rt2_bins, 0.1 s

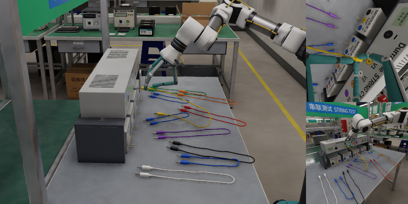R 756 -80 971, 57 0 -82, 82 1 57, 12, tips 0 -16 168, 10 3 196, -11 3 196. Base. Camera 674 1190 1460, 4 -92 -40, -100 -4 0

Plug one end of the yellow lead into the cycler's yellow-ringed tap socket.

0 132 128 128 128 129 128 255 128 128 128 128 128 128 128 128 128 128 128 128
